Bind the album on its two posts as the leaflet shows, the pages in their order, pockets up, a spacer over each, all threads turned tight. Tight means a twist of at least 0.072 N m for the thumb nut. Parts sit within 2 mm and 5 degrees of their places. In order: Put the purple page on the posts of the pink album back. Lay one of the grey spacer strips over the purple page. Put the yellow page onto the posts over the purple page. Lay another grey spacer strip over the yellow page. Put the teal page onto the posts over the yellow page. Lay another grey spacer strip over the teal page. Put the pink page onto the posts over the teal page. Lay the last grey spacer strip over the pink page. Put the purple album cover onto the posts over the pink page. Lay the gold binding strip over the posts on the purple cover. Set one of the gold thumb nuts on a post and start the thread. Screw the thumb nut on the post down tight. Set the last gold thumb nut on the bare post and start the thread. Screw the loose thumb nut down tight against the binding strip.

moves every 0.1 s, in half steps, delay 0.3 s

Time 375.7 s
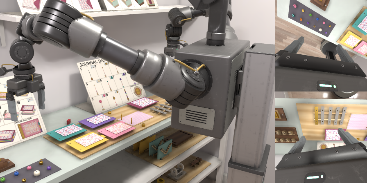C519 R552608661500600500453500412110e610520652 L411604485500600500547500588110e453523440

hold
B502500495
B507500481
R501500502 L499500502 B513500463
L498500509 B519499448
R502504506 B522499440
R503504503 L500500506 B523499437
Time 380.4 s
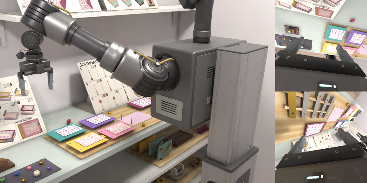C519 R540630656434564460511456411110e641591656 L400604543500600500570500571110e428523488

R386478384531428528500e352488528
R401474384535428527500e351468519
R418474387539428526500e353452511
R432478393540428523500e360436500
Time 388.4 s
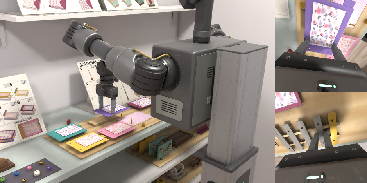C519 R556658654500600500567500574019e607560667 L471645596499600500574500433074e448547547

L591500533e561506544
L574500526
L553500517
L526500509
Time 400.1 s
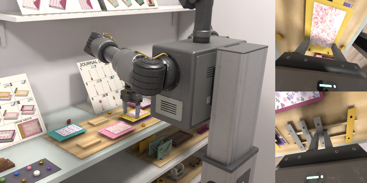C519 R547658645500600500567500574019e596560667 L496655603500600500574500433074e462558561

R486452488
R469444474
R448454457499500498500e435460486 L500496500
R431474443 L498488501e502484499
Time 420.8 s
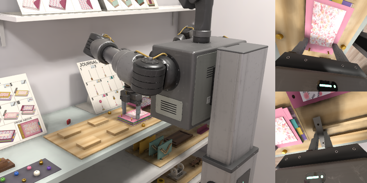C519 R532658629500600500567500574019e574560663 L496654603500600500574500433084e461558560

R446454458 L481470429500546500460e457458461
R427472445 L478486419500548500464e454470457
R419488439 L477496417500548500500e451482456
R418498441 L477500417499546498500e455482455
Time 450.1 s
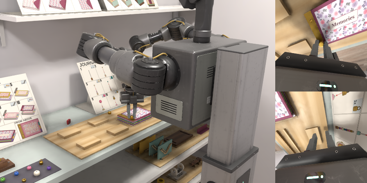C519 R501646661500600500426500567029e556550654 L497652591500600500598500522017e455558556

hold
hold
R501502502
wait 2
L498502501502506499500
L498502501502544499500
R498500501 L498502501500586500500e509480503
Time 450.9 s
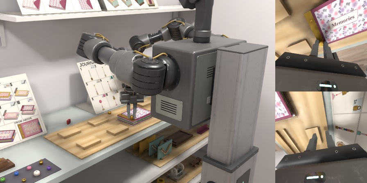C519 R501646662500600500426500567029e556550654 L497652591500600500598500522017e455558556

L500502500501608502500
L500502500501612502500
L500502500500612500500e514474504
L500502500500614500500
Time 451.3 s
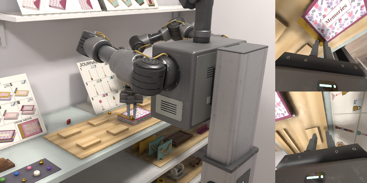C519 R501646662500600500426500567029e556550653 L497652591500600500592500461017e456555556

L500502500501614502500
L500502500501614502500
L500502500500612500500e516478506
L500502500500612500500
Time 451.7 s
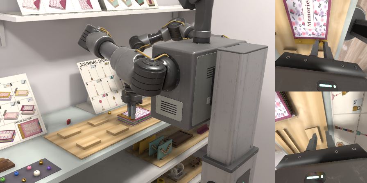C519 R501646662500600500426500567029e556551653 L497652592500600500543500410017e458550557

L500502500500612500500
L500502500501614502500e520474504
L500502500500614500500e511486503
L500502500500612500500
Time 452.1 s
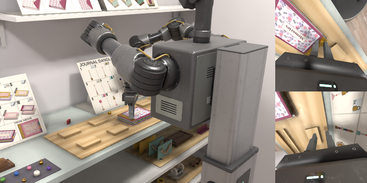C519 R501646662500600500426500567029e556550654 L497652592500600500454500411017e461545557

L500502500500610500500e502498501
L500502500500612500500e498504501
L500502500500612500500
L500502500500612500500e498502499
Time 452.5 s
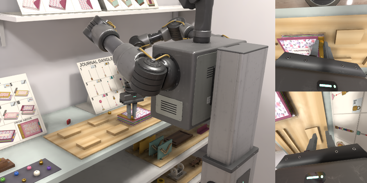C519 R501646662500600500426501567029e556550654 L497652592500600500404500474017e463542558

L500502500500614500500
L500502500500612500500e498502499
L500502500500612500500e496504499
L500502500500612500500e496504499
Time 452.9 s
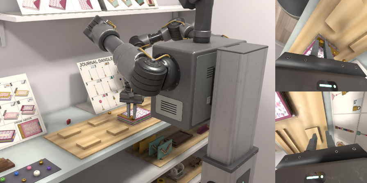C519 R501646662500600500426500567029e556551653 L497652592500600500416500554017e464542558

L498502501500610500500e496504499
L498502501500612500500
L498502501500612500500e498502499
R500500500 L500502500500612500500
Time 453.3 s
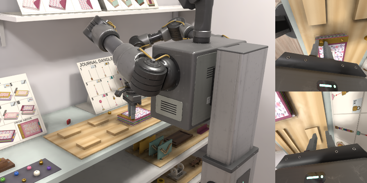C519 R501646662500600500426500567029e556550653 L497652592500600500481500598017e463543558

L498502501500612500500
L500502500500604500500
L498502501501566502500
L498502501501524502500
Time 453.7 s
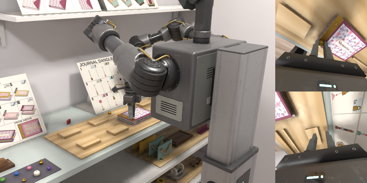C519 R501646662500600500426500567029e556551653 L497652592500600500559500581017e464541558

L498502501500504500500
hold
L500502500500498500510
L500502500500498500506
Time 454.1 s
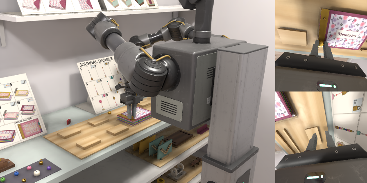C519 R501646662500600500426500567029e556551653 L497652592500600500574500567017e466540558

hold
L498500501
L500498500500492500500
L499498498500454500500
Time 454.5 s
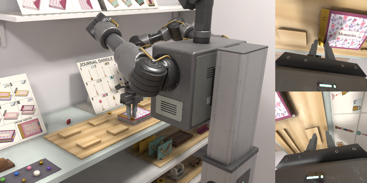C519 R501646662500600500426501567029e556551653 L497653592500600500574500567023e466540558

L499500498500412500500
L500500500500390500500
L500500500500386500500
L500500500500386500500
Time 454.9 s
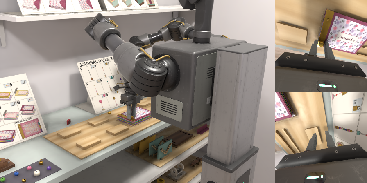C519 R501646662500600500426500567029e556551654 L497653591500600500548500588023e464542558

L500500500500386500500
L500500500500386500500e489522499
L500500500500386500500
L502500499500386500500
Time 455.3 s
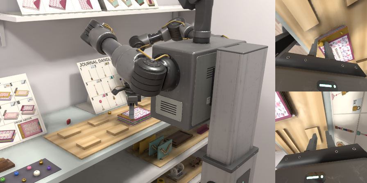C519 R501646662500600500426500567029e556551653 L497653591500600500468500595023e460547557

L500500500500384500500
L500500500500386500500
L500500500500388500500e496518499
L500500500500386500500
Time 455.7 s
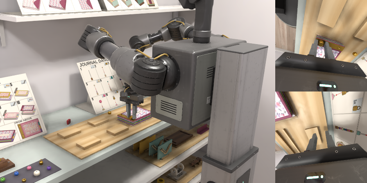C519 R501646662500600500426501567029e556550654 L497653592500600500408500539023e457553556

L500500500500386500500
L499500498498386501500
L499500498498386501500e502500501
L500500500500386500500
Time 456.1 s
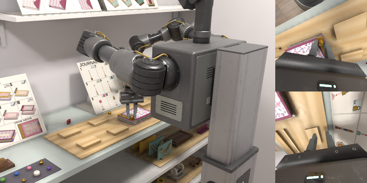C519 R501646662500600500426500567029e556551653 L497653592500600500414500449023e455557555

L502500499501388502500e501504502
L502500499500386500500e505494503
L500500500500386500500
L500500500500386500500e500500500
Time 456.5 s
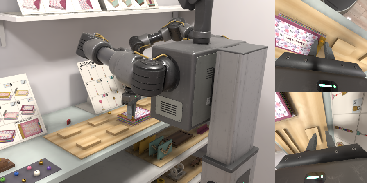C519 R501646662500600500426501567029e556550653 L497653592500600500470500404023e454559555

L500500500500386500500e500494500
L500500500500386500500
L499500498500388500500e500498500
L499500498500386500500
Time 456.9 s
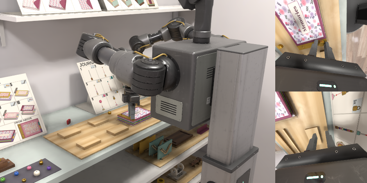C519 R501646662500600500426501567029e556550654 L497653592500600500560500420023e455558556

L500500500500394500500e498504499
L500500500499432498500
hold
L500500500500496500500
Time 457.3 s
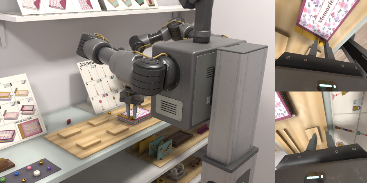C519 R501646662500600500426501567029e556551653 L497653592500600500599500485023e455559556

L502500499500500500490
hold
L500500500
hold
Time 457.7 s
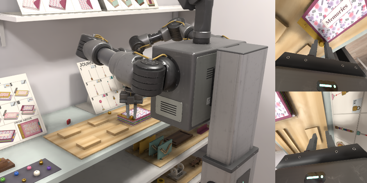C519 R501646662500600500426500567029e556551653 L497653592500600500600500490023e454559555

L499500498500508500500
L499500498500546500500
L500500500500588500500
L500500500501610502500
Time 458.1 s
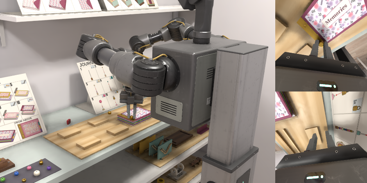C519 R501646662500600500426500567029e556551653 L497653592500600500599500488017e454559555

L500500500501614502500e512472505
L500500500500614500500
L500500500500614500500
L500500500500614500500e514472504
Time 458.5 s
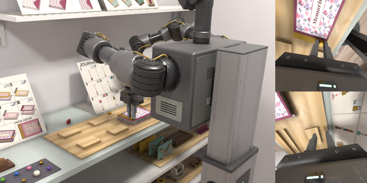C519 R501646662500600500426501567029e556551653 L497653592500600500566500425017e456555556

L498500501500614500500
L498500501500614500500
L498500501501612502500
L498500501502612501500e518474505
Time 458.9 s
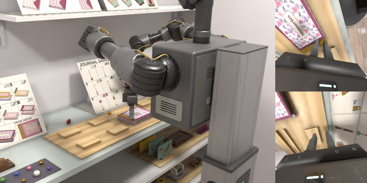C519 R501646662500600500426501567029e556550654 L497653591500600500488500401017e459550557

L498500501500614500500
L500500500500614500500
L500500500500614500500e509488502
L500500500500616500500e504494501
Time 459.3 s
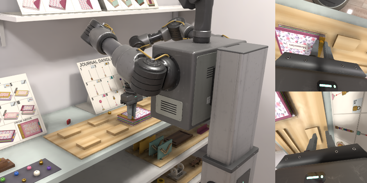C519 R501646662500600500426500567029e556550654 L497653591500600500413500450017e462545558

L500500500500614500500
L500500500500614500500e500500500
L500500500500614500500
L501500502500614500500e493506498
